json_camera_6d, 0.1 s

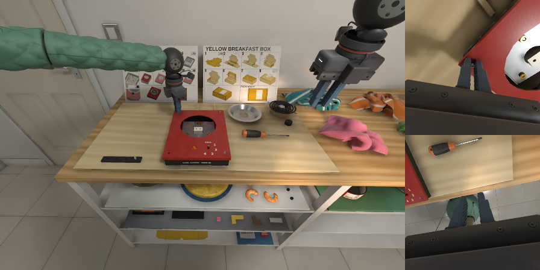R 308 -89 423, 0 65 76, 100 1 -2, 21. L -110 -114 726, 1 75 66, 49 57 -66, 8. Base. Camera 477, 0 -75 -66
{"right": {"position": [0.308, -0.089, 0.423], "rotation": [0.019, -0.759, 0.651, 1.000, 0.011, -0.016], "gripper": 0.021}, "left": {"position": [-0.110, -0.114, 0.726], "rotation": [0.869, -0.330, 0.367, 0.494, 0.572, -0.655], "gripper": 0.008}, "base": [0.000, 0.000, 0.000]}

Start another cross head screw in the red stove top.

{"right": {"position": [0.308, -0.089, 0.423], "rotation": [0.019, -0.759, 0.651, 1.000, 0.010, -0.017], "gripper": 0.021}, "left": {"position": [-0.111, -0.113, 0.725], "rotation": [1.000, -0.010, 0.010, 0.014, 0.659, -0.752], "gripper": 0.007}, "base": [0.000, 0.000, 0.000]}
